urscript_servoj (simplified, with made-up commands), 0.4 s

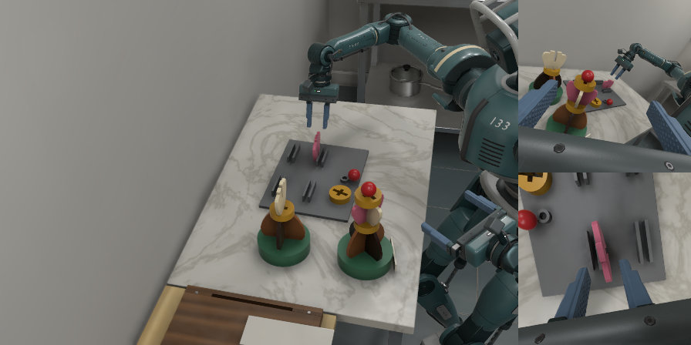R joints 78 88 -74 110 -78 79 -37, 401 -390 124, 17 27 -95, 85 -53 0, 37. L joints 20 37 31 119 -59 90 -18, 360 256 318, 27 -96 -7, -94 -28 18, 110. Torso joints 383. Base. Camera 931 1029 1206, -18 -75 -64, -96 29 -7
right: servoj([1.3629, 1.5366, -1.2841, 1.9158, -1.3578, 1.3857, -0.6485])
right: rq_move(170)
left: servoj([0.3527, 0.6417, 0.5348, 2.0825, -1.0337, 1.5650, -0.3133])
left: rq_move(0)
set_torso([0.383])
set_base([0.000, 0.000, 0.0000])

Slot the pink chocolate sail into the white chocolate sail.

right: servoj([1.2696, 1.5253, -1.3433, 1.9185, -1.4151, 1.2500, -0.6830])
right: rq_move(200)
set_base([0.000, 0.000, 0.0003])
